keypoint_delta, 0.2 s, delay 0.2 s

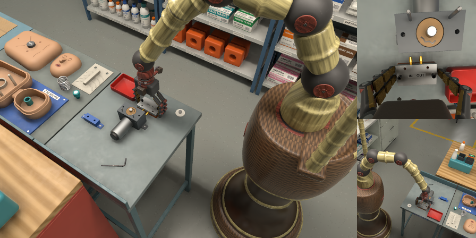R -131 1002 787, 0 100 0, -83 0 55, 119. Base. Camera 1017, 0 81 58, 100 1 0

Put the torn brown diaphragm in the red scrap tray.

R499488500504499498497499503 B500500500
